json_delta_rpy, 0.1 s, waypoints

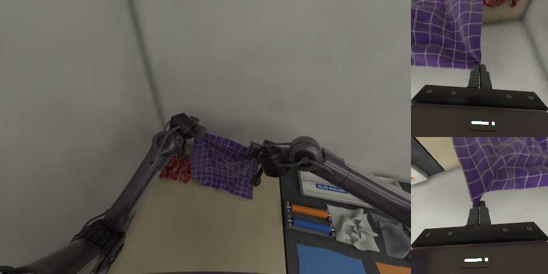R 532 -211 1114, 71 -14 -69, 33 93 15, 2. L 631 42 1114, 64 -12 -76, 34 93 14, 2. Base. Head 0 49. Camera 135 -1 1641, 66 0 -75, 0 -100 0

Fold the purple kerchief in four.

{"right": {"position": {"x": -27.8, "y": 3.3, "z": 36.1}, "rotation": {"roll": 0.0, "pitch": -1.9, "yaw": -1.9}, "grip": 0.03}, "left": {"position": {"x": -12.0, "y": 4.1, "z": 37.2}, "rotation": {"roll": 0.1, "pitch": -2.6, "yaw": -3.4}, "grip": 0.03}, "base": {"forward": 0.4, "left": 0.1, "turn_left": 0.0}, "head": {"pan": -0.4, "tilt": 0.0}}
